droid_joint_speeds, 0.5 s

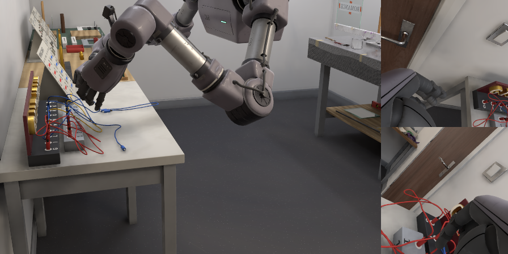R joints -15 56 117 84 -42 -49, 441 -344 156, 30 16 -94, 54 78 30, 10, tips 15 29 124, 22 64 125, 5 44 74, -11 40 66, -27 37 60. L joints 29 38 112 84 -100 69, 498 250 369, -33 -83 -46, -84 3 55, 96, tips 15 12 123, 26 -105 124, 5 -106 125, -16 -106 122, -40 -102 103. Torso joints 586. Base. Camera 732 1380 648, -36 -87 -34, -93 38 0

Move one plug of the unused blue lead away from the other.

[0.03, -0.03, -0.04, 0.10, -0.06, -0.23, 0.89, 0.000, 0.000, 0.000, 0.000, 0.000, 0.000, 0.000, 0.000, 0.000, 0.000, 0.000, 0.000, 0.000, 0.000, 0.000, 0.00, 0.00, 0.00, 0.00, 0.00, 0.00, 0.00, 0.000, 0.000, 0.000, 0.000, 0.000, 0.000, 0.000, 0.000, 0.000, 0.000, 0.000, 0.000, 0.000, 0.000, 0.000, 0.000, 0.000, 0.000, 0.000]
